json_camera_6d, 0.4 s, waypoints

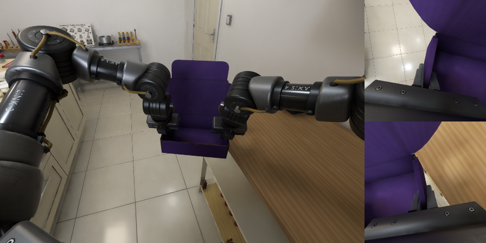R 167 57 648, 6 44 90, 99 7 -10, 9. L -62 40 670, 5 44 90, 99 7 -9, 9. Base. Head 23 37. Camera 504, 0 -80 -61
{"right": {"position": [0.167, 0.057, 0.648], "rotation": [0.106, -0.898, 0.428, 0.993, 0.070, -0.097], "gripper": 0.009}, "left": {"position": [-0.062, 0.040, 0.670], "rotation": [0.108, -0.896, 0.431, 0.993, 0.074, -0.095], "gripper": 0.009}, "base": [0.000, 0.000, 0.000], "head": [0.403, 0.651]}

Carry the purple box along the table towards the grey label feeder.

{"right": {"position": [0.164, 0.057, 0.648], "rotation": [0.105, -0.897, 0.429, 0.993, 0.069, -0.100], "gripper": 0.007}, "left": {"position": [-0.063, 0.040, 0.670], "rotation": [0.102, -0.899, 0.426, 0.993, 0.066, -0.098], "gripper": 0.007}, "base": [0.001, 0.000, -0.115], "head": [0.403, 0.651]}
